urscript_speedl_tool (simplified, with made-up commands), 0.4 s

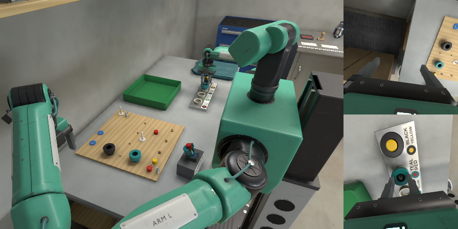R 239 680 1277, 1 100 0, 91 -1 -41, 34. L -325 488 421, -1 100 0, 35 0 94, 110. Camera 767, 1 60 80, 100 -2 0

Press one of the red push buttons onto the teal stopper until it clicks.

right: speedl(in_tool([-0.088, -0.019, -0.013, 0.00, 0.00, 0.00]), a=5)
right: rq_move(176)
left: speedl(in_tool([0.000, 0.000, 0.000, 0.00, 0.00, 0.00]), a=5)
left: rq_move(0)
